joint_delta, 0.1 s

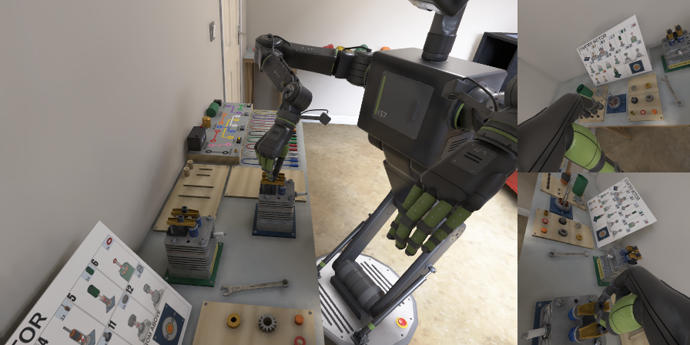R joints 99 40 -105 124 54 -62 71, 439 -67 177, 1 0 -100, 91 42 1, 1, tips 13 36 124, 17 60 125, 7 44 63, -10 41 57, -22 41 51. L joints 54 71 -16 123 76 -102 37, 405 344 339, 0 0 -100, -100 0 0, 96, tips 15 12 123, 21 -106 124, 4 -106 125, -13 -107 122, -28 -104 102. Torso joints 444. Base. Camera 780 530 652, -36 -74 -56, -90 43 2

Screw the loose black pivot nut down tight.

R486412517499473291775499t505513496i501486496m500501499r499501499l500501500 L496502501501500503500500 T501 B500500500
